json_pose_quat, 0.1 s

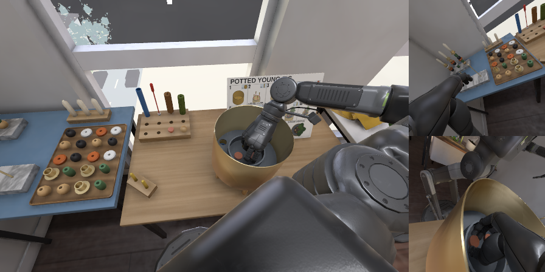R 200 -361 177, 0 2 -100, -26 97 2, 19, tips 15 29 124, 24 64 125, 6 63 125, -10 43 56, -22 42 51. L 371 402 340, 0 0 -100, -97 26 0, 96, tips 14 31 112, 21 -124 112, 4 -125 113, -13 -125 110, -29 -121 89. Base. Head -36 52. Camera 62 -44 676, 48 -36 -80, -59 -81 2
{"right": {"position": [0.200, -0.361, 0.177], "rotation": [0.000, -0.131, 0.991, 0.011], "gripper": 0.019, "thumb": [0.015, 0.029, 0.124], "index": [0.024, 0.064, 0.125], "middle": [0.006, 0.063, 0.125], "ring": [-0.010, 0.043, 0.056], "little": [-0.022, 0.042, 0.051]}, "left": {"position": [0.371, 0.402, 0.340], "rotation": [0.002, 0.610, -0.792, 0.000], "gripper": 0.096, "thumb": [0.014, 0.031, 0.112], "index": [0.021, -0.124, 0.112], "middle": [0.004, -0.125, 0.113], "ring": [-0.013, -0.125, 0.110], "little": [-0.029, -0.121, 0.089]}, "base": [0.000, 0.000, 0.000], "head": [-0.629, 0.904]}

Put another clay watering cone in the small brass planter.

{"right": {"position": [0.199, -0.361, 0.175], "rotation": [0.000, -0.131, 0.991, 0.012], "gripper": 0.004, "thumb": [0.017, 0.045, 0.119], "index": [0.022, 0.054, 0.122], "middle": [0.005, 0.057, 0.122], "little": [-0.021, 0.042, 0.051]}, "left": {"position": [0.371, 0.402, 0.339], "thumb": [0.015, 0.031, 0.112], "index": [0.021, -0.124, 0.111], "little": [-0.029, -0.121, 0.088]}, "head": [-0.627, 0.903]}
